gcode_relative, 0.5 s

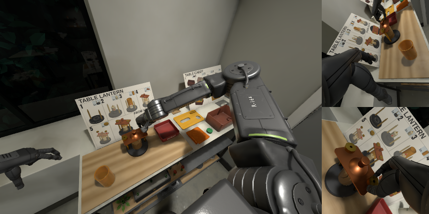R 486 -136 139, -2 -2 -100, 92 39 -2, 10, tips 13 24 104, 12 57 105, 5 37 54, -8 34 49, -18 33 44. L 439 234 207, 0 0 -100, -53 85 0, 81, tips 13 11 103, 20 -89 104, 5 -90 105, -9 -34 55, -18 -33 50. Base. Camera 129 -42 590, 67 -37 -64, -49 -87 0

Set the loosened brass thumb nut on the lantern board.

T1 G91 G1 X0.6 Y0.2 Z0.8 A0.0 B0.1 C43.3 S0.0
T1 M100 (middle) 0.0 1.0 -0.5
T1 M100 (ring) -0.9 1.6 -1.5
T1 M100 (little) -0.3 1.0 -1.0
T2 G91 G1 X-0.2 Y0.6 Z-0.1
